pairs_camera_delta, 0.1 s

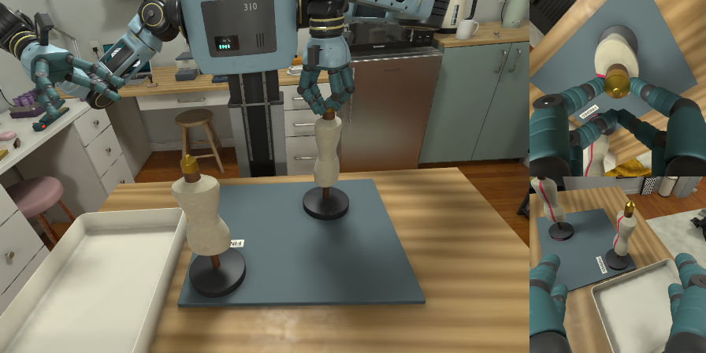R -336 -153 565, 78 62 -10, -44 43 -79, 112, tips 19 -66 131, 19 66 131, -19 66 131, -19 -66 131. L 120 -141 607, 8 82 57, 75 32 -58, 18, tips 19 16 129, 19 -18 130, -19 -5 127, -19 5 127. Base. Camera 1322, -9 -82 -56

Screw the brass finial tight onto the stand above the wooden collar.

R: position x=+0 y=+0 z=+0 rotation rx=+0.1 ry=+0.0 rz=+0.0 | L: position x=-1 y=+0 z=+2 rotation rx=+0.6 ry=+4.9 rz=+3.4 grip=-15 thumb thumb_x=+0 thumb_y=-20 thumb_z=-10 index index_x=+0 index_y=+35 index_z=-20 middle middle_x=+0 middle_y=+21 middle_z=-14 ring ring_x=+0 ring_y=-21 ring_z=-14
